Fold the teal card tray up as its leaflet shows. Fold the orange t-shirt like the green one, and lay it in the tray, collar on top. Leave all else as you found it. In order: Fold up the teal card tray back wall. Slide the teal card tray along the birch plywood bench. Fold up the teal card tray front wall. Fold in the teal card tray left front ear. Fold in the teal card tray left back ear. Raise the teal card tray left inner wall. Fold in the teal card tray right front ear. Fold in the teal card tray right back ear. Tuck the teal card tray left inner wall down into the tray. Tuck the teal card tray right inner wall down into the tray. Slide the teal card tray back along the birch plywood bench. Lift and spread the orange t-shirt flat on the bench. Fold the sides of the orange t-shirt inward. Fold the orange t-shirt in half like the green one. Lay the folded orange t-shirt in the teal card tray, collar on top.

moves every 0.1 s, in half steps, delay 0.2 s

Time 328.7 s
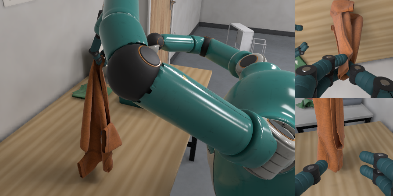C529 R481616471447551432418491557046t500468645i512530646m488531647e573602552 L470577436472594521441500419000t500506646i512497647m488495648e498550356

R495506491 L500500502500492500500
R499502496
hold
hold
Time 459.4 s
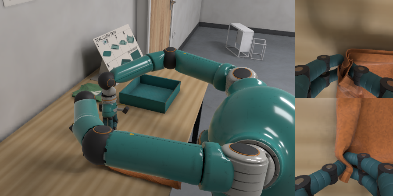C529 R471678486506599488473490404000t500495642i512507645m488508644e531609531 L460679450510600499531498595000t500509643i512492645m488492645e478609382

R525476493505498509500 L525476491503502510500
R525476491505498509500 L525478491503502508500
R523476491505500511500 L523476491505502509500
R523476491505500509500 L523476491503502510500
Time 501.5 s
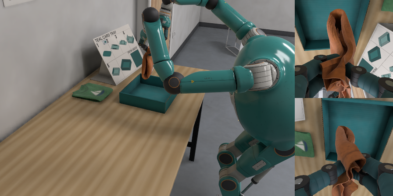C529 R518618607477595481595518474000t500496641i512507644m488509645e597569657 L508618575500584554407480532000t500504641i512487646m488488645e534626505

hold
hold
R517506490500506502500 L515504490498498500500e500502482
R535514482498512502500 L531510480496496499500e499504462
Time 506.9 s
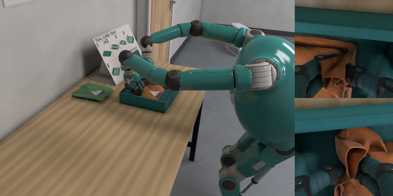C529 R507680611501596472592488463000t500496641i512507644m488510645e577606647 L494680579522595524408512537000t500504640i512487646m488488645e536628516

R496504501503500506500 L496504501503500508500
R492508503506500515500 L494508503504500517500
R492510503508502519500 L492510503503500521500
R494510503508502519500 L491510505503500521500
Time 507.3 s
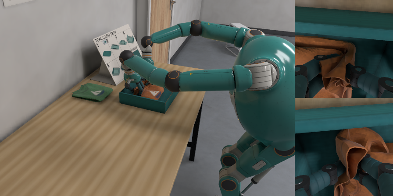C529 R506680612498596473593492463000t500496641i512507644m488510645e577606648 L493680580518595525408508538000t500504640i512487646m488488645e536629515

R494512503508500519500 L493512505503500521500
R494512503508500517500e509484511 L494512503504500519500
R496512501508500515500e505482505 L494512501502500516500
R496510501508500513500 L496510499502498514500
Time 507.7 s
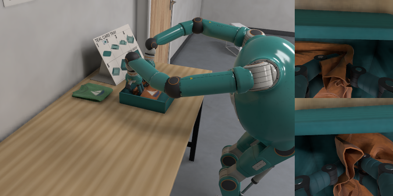C529 R504682612484596479592507463000t500496641i512507644m488510645e580603652 L491683581503596527408493538000t500504640i512487646m488489645e536633508

R498508502 L498508502501500510500
L498510500
R500504500 L498506500500500500500
hold
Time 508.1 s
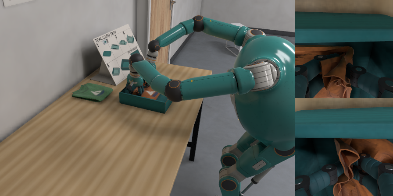C529 R503684613477596483592516463000t500496641i512507644m488509645e581601652 L490684581495596528409484537000t500504640i512487646m488489645e536635504

hold
hold
R500498500499500494500 L500500498497500494500
R502496500495500489500 L502496498495500489500
R504498497494500483500 L504498497494500483500
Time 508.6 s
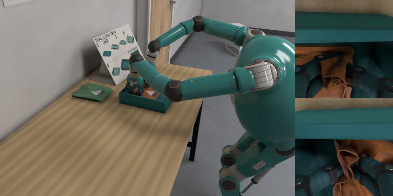C529 R503684613477596483592515463000t500496641i512507644m488509645e581601652 L490684581495596528408485537000t500504640i512487646m488489645e536635504

R509498493492500481500 L511500495493500479500
R511498491491500479500 L513498494491500479500
R513500494491500479500 L513500494491500479500
R513500492493500479500 L513500494491500479500
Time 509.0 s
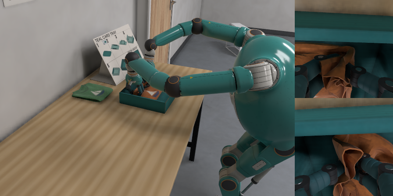C529 R505684612490597478593501463000t500496641i512507644m488509645e579604650 L492683580508597523407499537000t500504640i512487646m488489645e536632509

R513500492493500479500 L515502492491500479500
R513502492492500481500 L515500492492500481500
R513502494492500483500 L513502492492502483500
R513500494494500483500 L513502494492502483500
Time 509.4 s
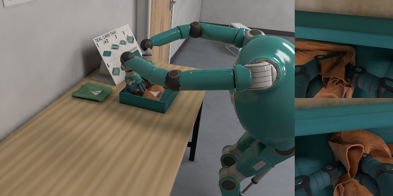C529 R508684610505596472591484463000t500496641i512507644m488509645e576608646 L496683578523596517408516537000t500504640i512487646m488489645e537629517

R513500494494500483500 L513500494492500483500
R511500493495500489500 L511500493t500481489
R511500493 L511500493
hold
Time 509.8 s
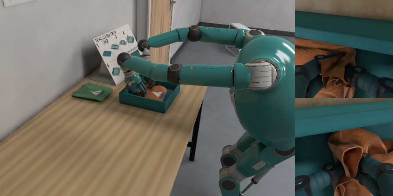C529 R512684608517593467589471464000t500496641i512507644m488509645e574612641 L499683576535593512411529536000t500503640i512487646m488489645e539625526

R500500498
Li500524488
hold
hold
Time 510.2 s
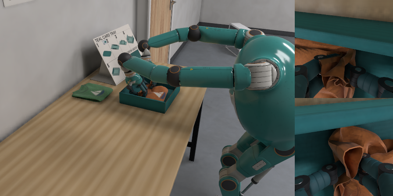C529 R513684607517593467589471464000t500496641i512507644m488509645e574612642 L500683576535593512411529536000t500503640i512487646m488489645e538627523

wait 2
R494500501502500502500 L494502501
R488502502501500504500 L488502502502500502500
R485502504501500506500 L485502504503500506500
R487502506503500506500e498492498 L485502506503500508500
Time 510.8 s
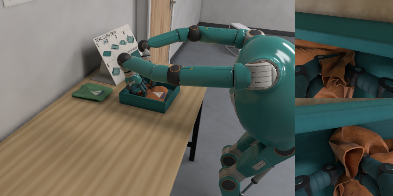C529 R512684608516593467589472464000t500496641i512507644m488509645e574612642 L499684576535593512411529536000t500503640i512487647m488489645e538626524

R487500506503500508500 L487502506503500508500
R487500504503500508500 L487500504503500508500
R492500503
R498500502502500502500
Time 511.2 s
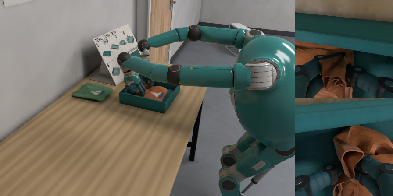C529 R509684609511594469590477464000t500496641i512507644m488509645e574611641 L496684577530594514410523537000t500503640i512487646m488489645e538626525

R500502500
hold
hold
hold
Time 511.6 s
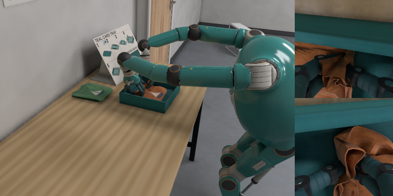C529 R508684609509595470591479463000t500496641i512507644m488509645e574611642 L495684577528595514410521537000t500503640i512487646m488489645e538626524

L498502500
L498504500
R500502500
hold
hold
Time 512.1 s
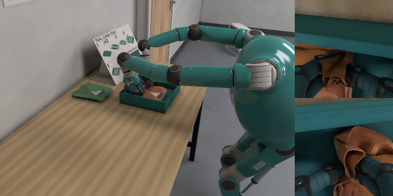C529 R508684609509595470591479463000t500496641i512507644m488509645e574611642 L495684577528595514410521537000t500503640i512487646m488489645e538626524

hold
R498500500502500502500t500516491i500486493m500483492 L498500500501500504500t500485492i500520490m500518492
R498498500503500506500t500513493i500488495m500486494 L496498501503500508500t500487493i500519491m500516493
R496496501505500511500t500508496i500492497m500490496 L496498501505500511500t500492497i500514494m500512495
R496498503504500513500t500496502i500502501m500500499 L496500501506500513500t500505502i500504498m500502499
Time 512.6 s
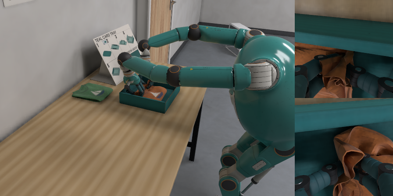C529 R508684609508595471591481463000t500496641i512507644m488509645e574611642 L495684577526595515409519537000t500504640i512487647m488488646e538626523

R496500503504500513500t500488504i500508502m500506501 L496500501506500513500t500513505i500497500m500496501
R496498503506500513500t500487504i500509502m500507502 L496500501504500513500t500514504i500496500m500495501
R494498503506500515500t500485503i500511502m500511502 L494498503506500515500t500515503i500493500m500491501
R494498503506500517500t500493501i500506501m500505501 L494498501508500515500t500508501i500494500m500494500
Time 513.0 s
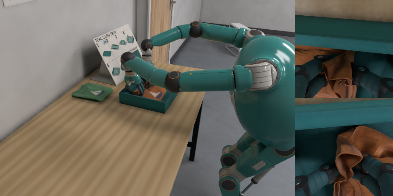C529 R507684609499597474592491463005t500489644i512511646m488512645e576608646 L494684578517597519408509537008t500512644i512486646m488487646e536629515

R494496503508500519500t500495500i500505500m500505500e512474518 L494496501508500517500t500505500i500493500m500495500
R494496503508502519500 L494496503507500521500t500501500i500494500
R492494503507500521500t500499500 L491494505509500521500i500498500
R491492505509500521500 L491492505509500521500i500501500
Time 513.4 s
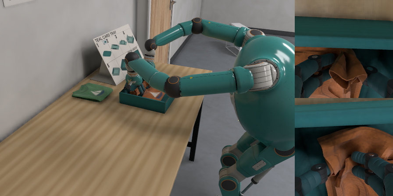C529 R505683610486597480593505463024t500479646i512519647m488520647e579603650 L492683578505597524407495537026t500522646i512478647m488480646e536632508

R491486505508500519500 L490486503508500519500e503512474
R491482505506500517500 L492482501506500517500i500502500
R494472501504500513500e506470501 L494472503505500511500
R498462502503500506500e510466501 L498462502503500506500i500501500
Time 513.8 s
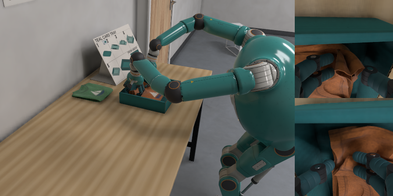C529 R503681611472595485591521463026t500478646i512521647m488521647e581598653 L490680579490595530409479537027t500522646i512478647m488479647e536634501

R504448501 L500448498
R510438501 L505436493
R517428506 L510428483
R527422512e534454521 L512424471e496482487
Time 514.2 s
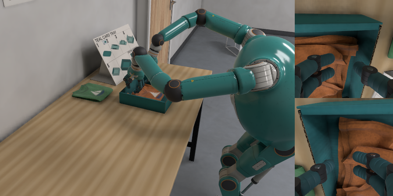C529 R502671611467594487590526464026t500478646i512521647m488521647e583591654 L489671579486594532411474536026t500522646i512479646m488479647e535632499

R542420520e544448530 L518422456e497466461
R557424530e557452540 L522424440e497458443
R568430535e570458550 L524428427
R572444538e568470547 L526444425
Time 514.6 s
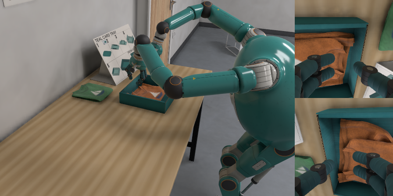C529 R510654615467594487589526464026t500478646i512521647m488521647e591582658 L492654571485594532411474536026t500522646i512479646m488479647e534625494

R545466524e546482530 L517466450
hold
hold
hold
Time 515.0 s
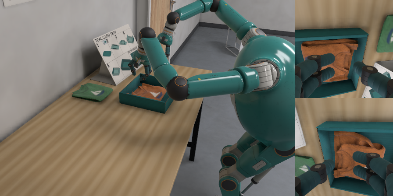C529 R522644621467594487589527464026t500478646i512521647m488521647e604575667 L496644559485594532411474536026t500522646i512479646m488479647e535620481

hold
hold
R502500500
R500498500 L500498500
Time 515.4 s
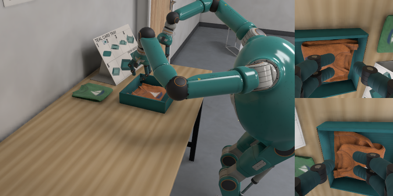C529 R521644621467594487590526464026t500478646i512521647m488521647e604575667 L496644559486594532410474536026t500522646i512479646m488479647e535620481

R500498500
hold
hold
hold
R499504506496500499500t500499500i500501500 L507508525498500500500t500504500i500496500m500496500
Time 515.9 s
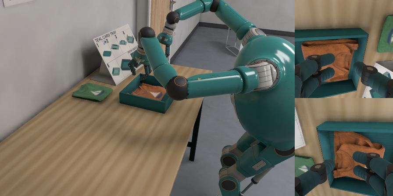C529 R521644621468594487590526464026t500478646i512521647m488521647e604575667 L496644559486594532410474536026t500522646i512479646m488479647e535620481

R500506512492498501500i500502500m500501500 L514518550494498497500
R500506518492498501500 L516522563492498497500t500503500
R500506516492498501500t500498500i500502500m500502500 L516524561494498499500
R500506512492498499500 L515526556494498499500
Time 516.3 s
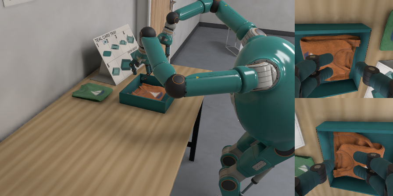C529 R521645623468593483590525464027t500477646i512522647m488521647e605576669 L498646566487595529410477536032t500526646i512476647m488476647e534620486

R500506512494498499500t500498500i500502500m500502500 L515530556494500497500
R500508514492498501500i500501500 L513530556494500497500
R500508514492498501500t500498500i500502500m500502500 L513532556494498497500
R500506514492498501500t500499500i500501500 L515534556494498499500
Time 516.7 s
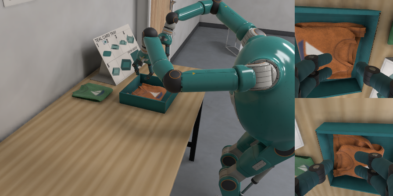C529 R521646626468592478590523464031t500475646i512524647m488523647e607579672 L502652579488596525409480537033t500526646i512475647m488475647e533621498

R500506512 L513534554494500499500
R501504508496500499500 L514538550494500497500
L512540548494498497500
R500500500 L512542548494498499500
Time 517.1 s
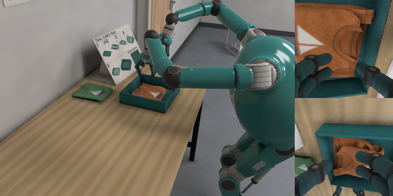C529 R521648628468591473591521464033t500474646i512525647m488525647e608582674 L505660590490598520409483537033t500526646i512475647m488475647e534622510

L512544548494500499500
L510548544494500497500
L509550538494500497500
L506556527494500499500
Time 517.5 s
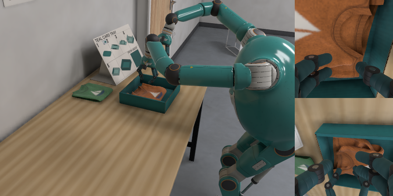C529 R521648629468591472591521463033t500474646i512525647m488525647e609582674 L507669601492599515408486537033t500526646i512475647m488475647e537624522

L506556517494498499500
L503542508
L501522504
L498512500
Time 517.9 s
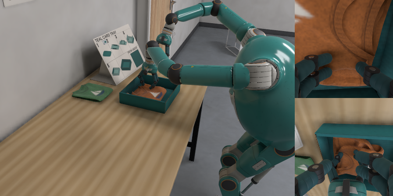C529 R521648629468591472591521463033t500474646i512525647m488525647e609582674 L509681606493599510408490537033t500526646i512475647m488475647e541627531

L500510500
L500506500
hold
Lt500498500i500502500m500502500
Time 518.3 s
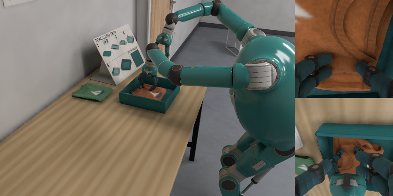C529 R521648628468591472591521463033t500474646i512525647m488525647e609582674 L509684606493599510408490537033t500526646i512475646m488475647e542629531

Lt500491498i500506499m500506499
Lt500482494i500513496m500513496
Lt500478492i500517495m500517495
hold
Lt500494498i500507499m500507499
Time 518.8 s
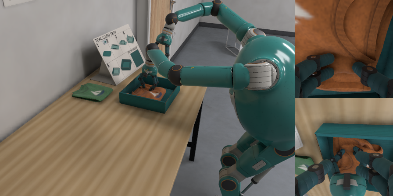C529 R522648628468591472591521463033t500474646i512525647m488525647e609582674 L509684606493599510408489537020t500518644i512480645m488480646e542629531

Lt500513506i500492504m500492504
Lt500515507
Lt500510505i500493503m500493503
Lt500498500i500502500m500502500
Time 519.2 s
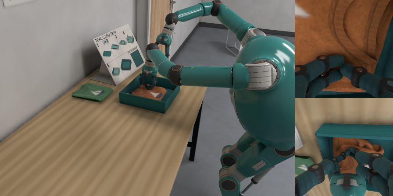C529 R521648628468591472591521463033t500474646i512525647m488525647e609582674 L509684606493599510408489537000t500506640i512491643m488491643e542629531

Lt500488496i500509497m500510497
Lt500480491i500515494m500516494
Lt500479489i500517493m500517493
Lt500484491i500514494m500514494
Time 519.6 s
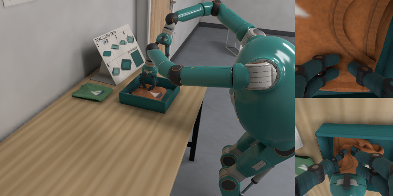C529 R521648628468591472591521463033t500474646i512525647m488525647e609582674 L509684606493599510408489537007t500512643i512487645m488487645e542629531

Lt500486492i500513495m500513494
Lt500485491i500514494m500514493
Lt500484491
Lt500484490i500514493m500514493
Lt500484490i500515493m500515493
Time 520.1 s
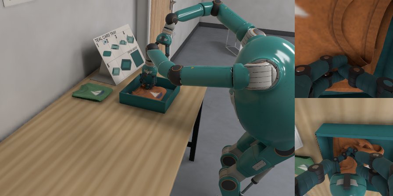C529 R521648628468591472591521463033t500474646i512525647m488525647e609582674 L509684606493599510408489537000t500500639i512497642m488497642e542629531

Lt500484490
Lt500484490i500515492
Lt500483489i500516492m500515492
hold
Lm500516492
Lt500483489
Li500516491
Lt500482488m500516491
hold
L500498500t500482488
L500494500498500498500t500487492i500512494m500512494
L500488500494500497500t500499500i500502499m500502499
L500488502494500497500t500517505i500486503m500486503
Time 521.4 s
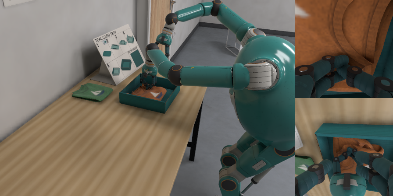C529 R521648628468591472591521463033t500474646i512525647m488525647e609582674 L509684606493599510408489537000t500499640i512499643m488499643e542629531

L502492502494500497500t500512505i500492503m500491503
L500496500494500497500t500519504i500485502m500485502
L500498500494500497500t500507502i500495501m500495501
Lt500511500i500489500m500489500
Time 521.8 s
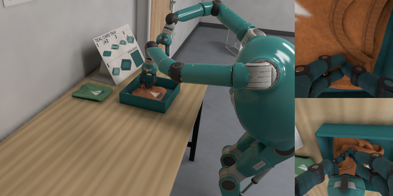C529 R522648629468591472591521463033t500474646i512525647m488525647e609582674 L509682606495600507408493537001t500509643i512491645m488491645e543627534

L500500500498500500500t500511500i500488500m500488500
hold
hold
Lt500503500
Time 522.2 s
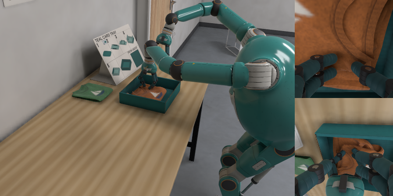C529 R521648629468591472591521463033t500474646i512525647m488525647e609582674 L509681606496600504407495538024t500521645i512480646m488480646e543625537

hold
hold
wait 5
L500506500
L500514500
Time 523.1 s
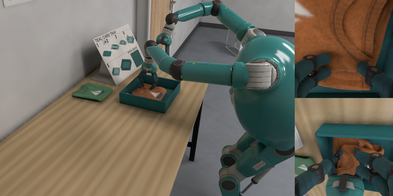C529 R521648628468591472591521463033t500474646i512525647m488525647e609582674 L509681606496600504407495538037t500528645i512473646m488473646e544625537

L500518500
L500516500
L500510500
hold
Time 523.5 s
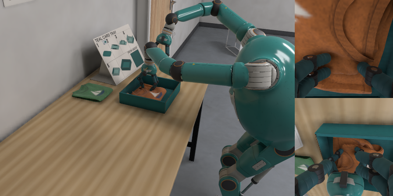C529 R521648628468591472591521463033t500474646i512525647m488525647e609582674 L509684606496600504407495538037t500528645i512473646m488473646e544626537

hold
L500502502t500497500i500502500m500502500
L500502502498500498500t500486496i500510498m500510498
Lt500475490i500519494m500519494
Lt500469486i500525491m500525491
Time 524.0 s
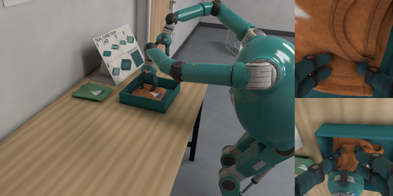C529 R522648628468591472591521463033t500474646i512525647m488525647e609582674 L509685606496600503407495538035t500527645i512474646m488474646e544627537

Lt500480491i500518494m500518494
Lt500492498i500509498m500509498
Lt500520510i500486507m500486507
Lt500520510
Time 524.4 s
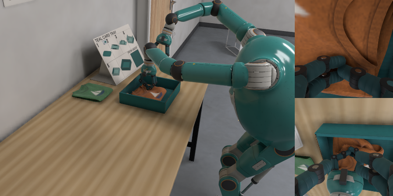C529 R521648628468591472591521463033t500474646i512525647m488525647e609582674 L509685606497600503407496538000t500500635i512494640m488495640e545627538

hold
hold
Li500496501m500497501
Lt500497500i500502500m500502500
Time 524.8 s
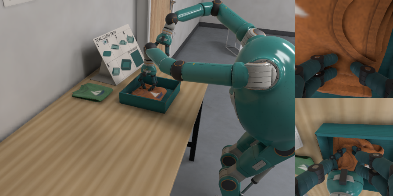C529 R521648628468591472591521463033t500474646i512525647m488525647e609582674 L509685606497600503407496538019t500519645i512482646m488482646e545627538

Lt500492497i500506498m500506498
Lt500487495i500510497m500510496
Lt500488496i500509497m500510497
Lt500486494i500511496m500512496
Lt500488494i500511496m500511496
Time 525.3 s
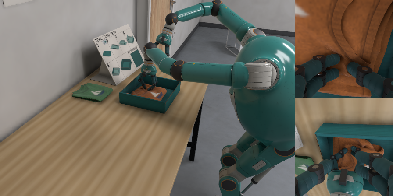C529 R522648628468591472591521463033t500474646i512525647m488525647e609582674 L509685606497600503407496538006t500511642i512488645m488488644e545627538

Lt500485492i500514494m500514494
Lt500490495i500510496m500510496
Lt500485492i500513494m500512495
Lt500485491i500513494m500512494
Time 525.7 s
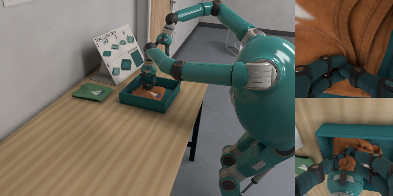C529 R522648628468591472591521463033t500474646i512525647m488525647e609582674 L509685606497600503407496538000t500502639i512496642m488498641e545627538

Lt500483490i500514494m500513494
Lt500483489i500515493m500514493
Lt500482489
Li500516492m500514492
Lt500481488m500514492
Lm500515492
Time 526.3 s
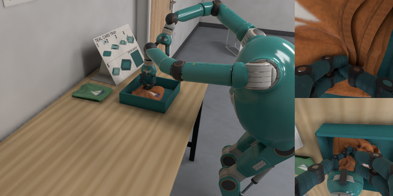C529 R522648628468591472591521463033t500474646i512525647m488525647e609582674 L509685606497600503407496538000t500501641i512498643m488499642e545627538

Lt500481487i500516491
Lt500480487i500517491
hold
Lm500515491
Lm500516491
L498502500
Lt500479486
Li500518490
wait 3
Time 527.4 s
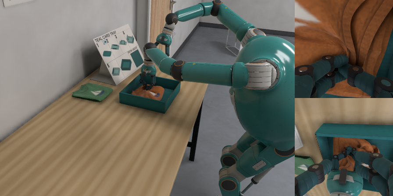C529 R522648628468591472591521463033t500474646i512525647m488525647e609582674 L509685606497600503407496538000t500501641i512498644m488500643e545627538

Lm500517491
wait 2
Lt500480486
L500498500
L500490500m500517490
L500480498503500504500t500481487i500516492m500516491
L499472496505504509500t500489493i500508496m500508495
